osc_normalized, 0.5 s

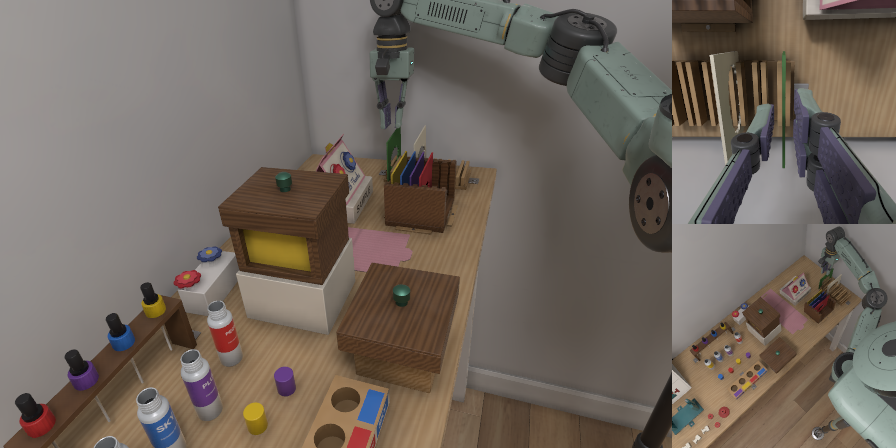R 692 -411 143, 0 7 -100, 100 0 0, 16. Base. Camera 426 545 497, 35 -77 -53, -93 -36 -9

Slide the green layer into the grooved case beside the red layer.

[0.001, -0.008, -0.125, 0.000, 0.000, 0.000, 0.73, 0.000, 0.000, 0.000]
